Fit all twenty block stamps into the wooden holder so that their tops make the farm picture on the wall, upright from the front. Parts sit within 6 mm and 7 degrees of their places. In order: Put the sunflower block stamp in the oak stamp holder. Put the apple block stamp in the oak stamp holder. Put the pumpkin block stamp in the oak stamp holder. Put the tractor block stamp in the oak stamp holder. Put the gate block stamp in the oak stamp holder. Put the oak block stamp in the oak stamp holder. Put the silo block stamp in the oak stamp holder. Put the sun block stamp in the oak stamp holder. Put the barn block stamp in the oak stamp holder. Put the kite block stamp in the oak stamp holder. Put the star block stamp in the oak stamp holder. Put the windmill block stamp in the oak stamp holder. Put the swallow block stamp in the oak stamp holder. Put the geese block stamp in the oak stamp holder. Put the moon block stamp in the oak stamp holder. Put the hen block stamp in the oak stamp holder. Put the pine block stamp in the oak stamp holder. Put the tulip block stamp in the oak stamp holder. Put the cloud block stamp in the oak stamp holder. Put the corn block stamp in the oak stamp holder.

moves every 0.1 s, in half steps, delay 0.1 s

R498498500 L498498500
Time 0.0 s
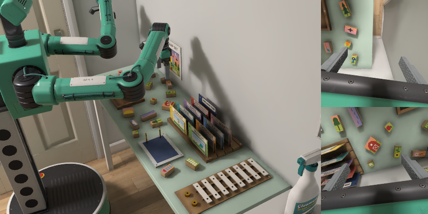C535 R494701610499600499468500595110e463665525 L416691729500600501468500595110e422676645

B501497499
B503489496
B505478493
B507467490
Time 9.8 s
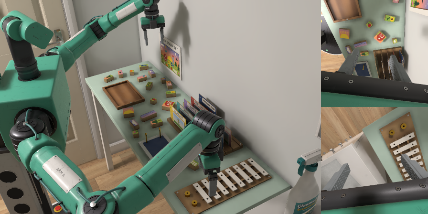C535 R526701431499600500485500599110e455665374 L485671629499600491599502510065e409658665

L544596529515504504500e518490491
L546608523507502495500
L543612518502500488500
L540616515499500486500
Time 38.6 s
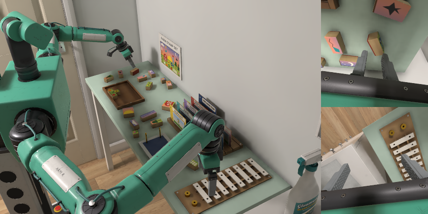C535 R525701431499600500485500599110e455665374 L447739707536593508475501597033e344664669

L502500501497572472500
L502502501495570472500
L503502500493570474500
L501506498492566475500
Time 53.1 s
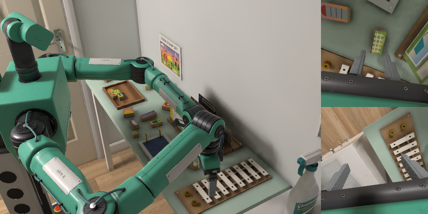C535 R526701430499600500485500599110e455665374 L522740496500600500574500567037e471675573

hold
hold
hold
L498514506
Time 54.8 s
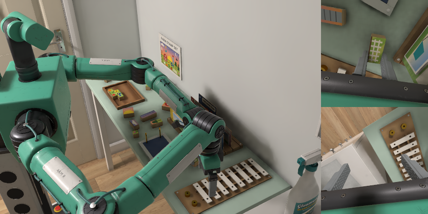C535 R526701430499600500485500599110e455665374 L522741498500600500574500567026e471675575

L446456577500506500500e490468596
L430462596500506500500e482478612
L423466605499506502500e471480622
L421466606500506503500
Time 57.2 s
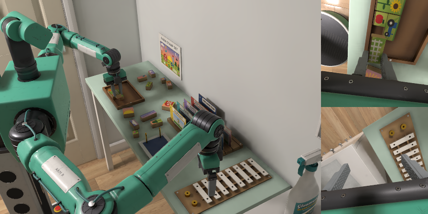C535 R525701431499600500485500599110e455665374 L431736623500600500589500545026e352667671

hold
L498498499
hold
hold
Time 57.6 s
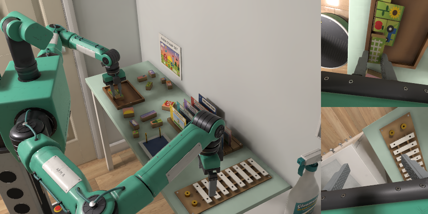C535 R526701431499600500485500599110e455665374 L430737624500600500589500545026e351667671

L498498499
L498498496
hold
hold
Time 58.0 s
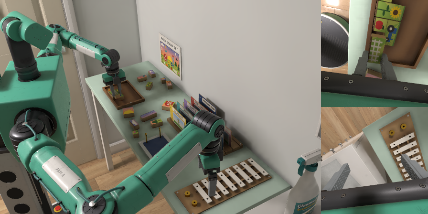C535 R526701431499600500485500599110e455665374 L430737624500600500589500545026e351667671

hold
L497508500
L497518500
L498522499
L498522499
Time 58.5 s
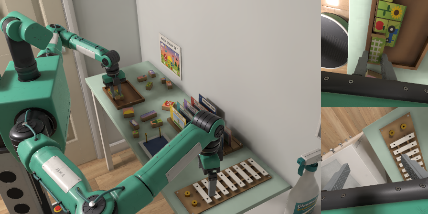C535 R525701431499600500485500599110e455665374 L430739624500600500589500545026e351667671

L499516502500502500500
L500510503
L500514503
L499518502
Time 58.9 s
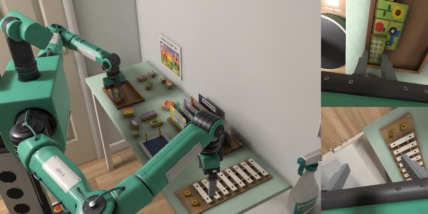C535 R526701431499600500485500599110e455665374 L430743624500600500590500544026e352667671

L497516500
L498512499
L498506499
hold
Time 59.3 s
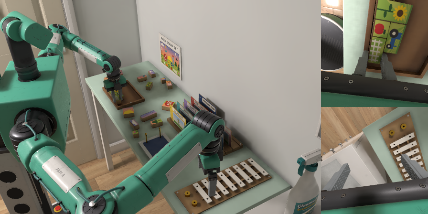C535 R526701431499600500485500599110e455665374 L430747624500600500590500544026e353667671

hold
L497500500500500500510
L497500500500500500504
hold
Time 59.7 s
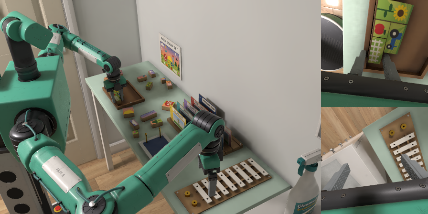C535 R526701431499600500485500599110e455665374 L430747624500600500590500544035e353667671

hold
L498486499
L498466499
L510456488500490500500
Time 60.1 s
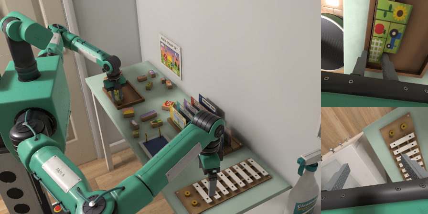C535 R526701431499600500485500599110e455665374 L430746624500600500590500544030e353667671

L530460468500472500500
L554472441500454500500
L575488417500436500500
L586496403498424499507e667504496
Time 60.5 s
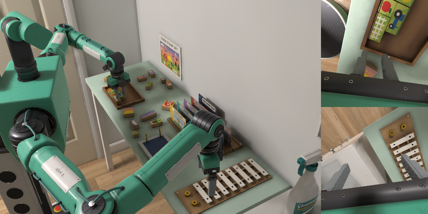C535 R525701431499600500485500599110e455665374 L438738615500600500575500566030e363667672

L589498400498420499500e669500482
L588496401498418499500e664498465
L586498400498418499500
L586498400498420499500
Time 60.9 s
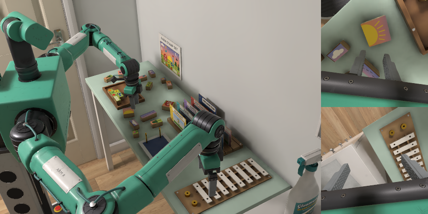C535 R526701431499600500485500599110e455665374 L458738594500600500525500597037e399668669

L588500401497420500500
L576506415497428500500
L557518435498446499500
L532522462498466499500e546514463
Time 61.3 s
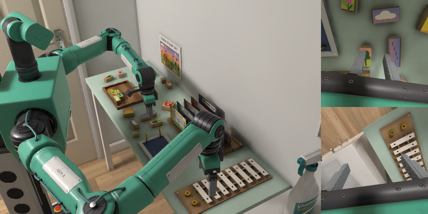C535 R526702430499600500485500599110e455665374 L476739574499600500471500596037e427671655

L513512485e518506484
Le505500497
hold
L497498503500500500500
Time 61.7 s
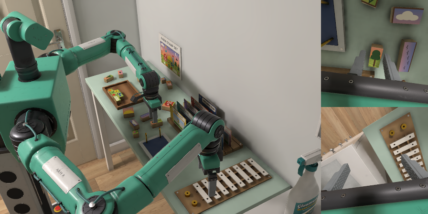C535 R525702430499600500485500599110e455665373 L479742571500600500461500592037e434672650

L499496502
L497504503
L498510509
L498518509
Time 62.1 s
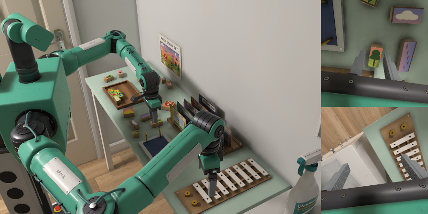C535 R526701430499600500485500599110e455666374 L479743571500600500461500592037e433672651

L499528504
L499526502
L499514502501498498500
L497504500501498498482
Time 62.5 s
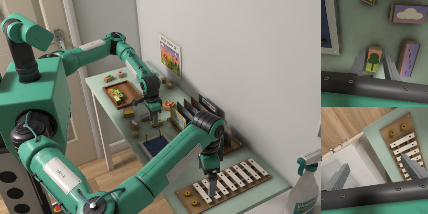C535 R526701430499600500485500599110e455666374 L479748572500600500461500592037e433675651

L497500500
hold
hold
L499480502
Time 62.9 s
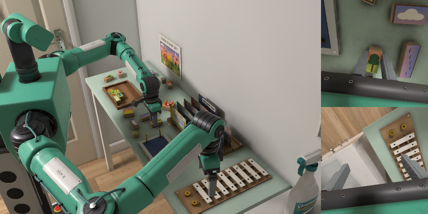C535 R526701430499600500485500599110e455666374 L479748572500600500460500592026e433675651

L499446502
L492434509500514500490
L482448524500538500500
L471466541500564500500e460476529
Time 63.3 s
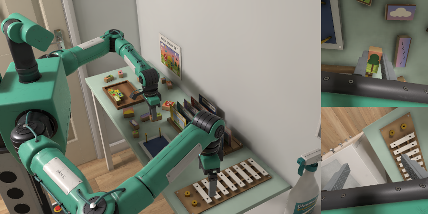C535 R526701430499600500485500599110e455666374 L478738573500600500468500595026e432672652

L464478556500586500500e444478539
L457488563500596500500
L456494565500600500500
L459496565503600500500
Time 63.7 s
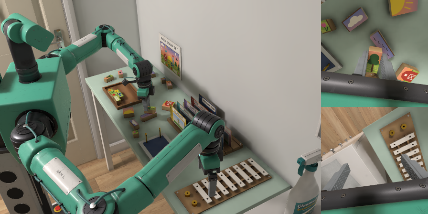C535 R526701430499600500485500599110e455666374 L470734585500600499531501595026e419668660

L459500565503600500500
L457500563503602500500e426496529
L456498565500602500500e423494527
L457498563500600500500e421498523
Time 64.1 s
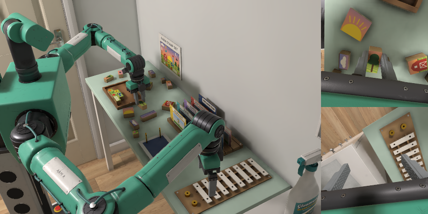C535 R526701431499600500485500599110e455666374 L461734599500600500588500547026e402668668

L457500563503600500500e422502518
L457498563503602500500e422502515
L457498563500602500500e420502511
L457498563500600500500e417502506
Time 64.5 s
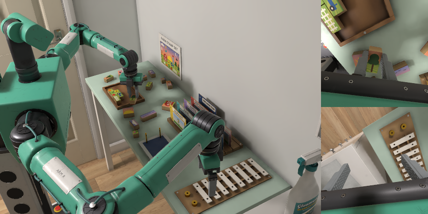C535 R526701431499600500485500599110e455666374 L452734613500600500597500474026e384667672

L457498563501600498500
L462504557503590500500
L470516545503574500500
L481518529500548500500
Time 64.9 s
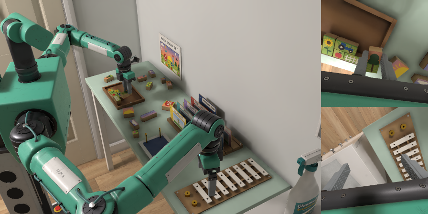C535 R525701431499600500485500599110e455666374 L444735626500600500558500418026e366668673

L490508512500522500500
L496500502
hold
hold
L501500506
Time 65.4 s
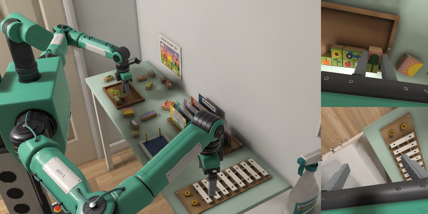C535 R526701431499600500485500599110e455666374 L442737629500600500544500410026e361668672

L499502510
L499506507
L499510502
L498516499
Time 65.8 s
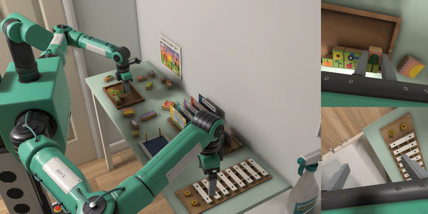C535 R526701431499600500485500599110e455666374 L443738630500600500544500410026e361668672

L497522500
L496526502
L493526502
L493522502
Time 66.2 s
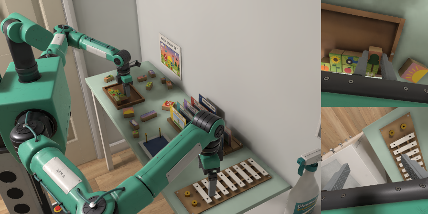C535 R526701431499600500485500599110e455666374 L443743630500600500544500410026e361669672

L497514500
hold
L498500499
hold
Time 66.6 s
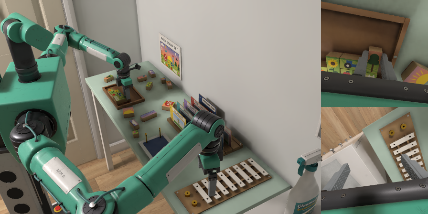C535 R526701431499600500485500599110e455666374 L442747631500600500544500410026e362669672

hold
L497500500500498500510
L497500500500498500504
L498500499500500500500
L500498500
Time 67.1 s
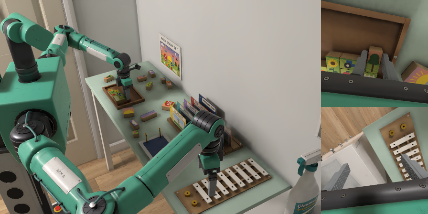C535 R526701431499600500485500599110e455666374 L442747631500600500545500411030e362669672

L500488500
L498468499
L503458484
L512460461500498500500
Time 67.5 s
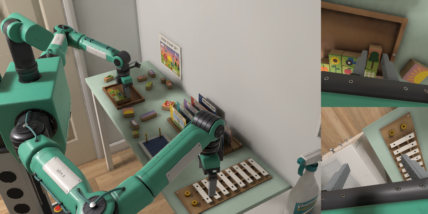C535 R526701431499600500485500599110e455666374 L442743630500600500545500411030e361669672

L523470428500496500500
L534480400500494500500e605496502
L539484384500494500507e630492494
L540484380500494500500e641494485
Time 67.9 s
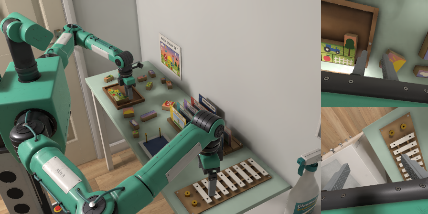C535 R526701431499600500485500599110e455666374 L448737613500600500548500412030e374668673

L539486379500492500500e641496472
L539486382498492499500e641496459
L539484382498494499500e640494448
L539484382497494500500e635492436
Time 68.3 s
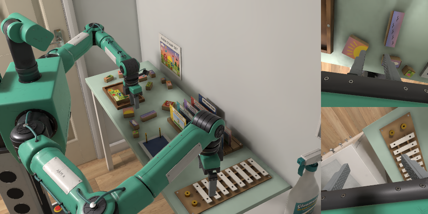C535 R526701431499600500485500599110e455666374 L457734588500600501552501415037e405667667

L540486380497492500500e628496428
L539486382500492500500e623494415
L539484382500494500500
L539484382498494499500
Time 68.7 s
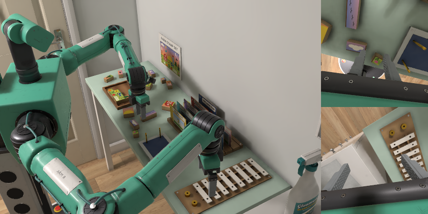C535 R526702430499600500485500599110e455666374 L466731562499600501557501418037e433665651

L538488383498494499500
L538496383498494499500
L539502382498494499500e574502390
L539510384498492499500e563506391
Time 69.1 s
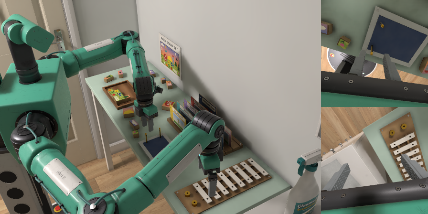C535 R526701430499600500485500599110e455667374 L475730535500600501561501420037e454665629

L538520386498492499500e554518389
L538528386497494500500e544528388
L540526387498494499500e537522385
L538530389498494499500e528522385
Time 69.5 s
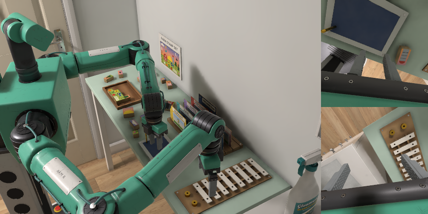C535 R526701430499600500485500599110e455666374 L484734510499600500565501424037e466668604

L535530402498494499500
L528532427
L516526456498498499500
hold
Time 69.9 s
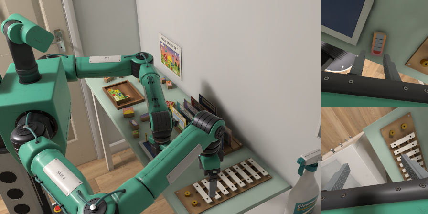C535 R526702430499600500485500599110e455666374 L491741490499600500567501426037e471673581

L502502501
hold
hold
hold
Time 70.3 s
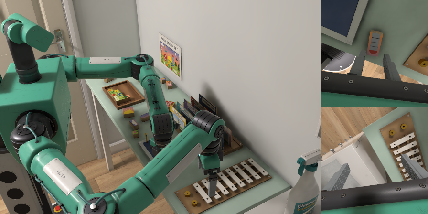C535 R526701430499600500485500599110e455666374 L492742489500600500568500426037e471674579

L497498503
L498498506
hold
hold
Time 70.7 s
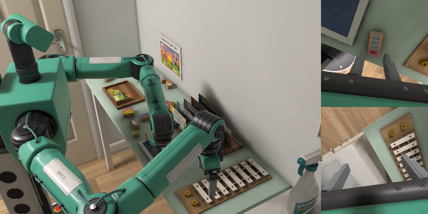C535 R526701430499600500485500599110e455666374 L492742490500600500568500426037e471674579

hold
L496522502
L495542503
L496534505
L499512502501500498482
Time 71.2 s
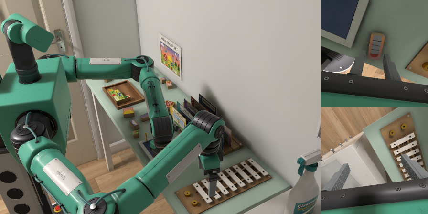C535 R526701430499600500485500599110e455666374 L491747490499600500568500426037e470677579

hold
L497498500500500500500
hold
L499492502
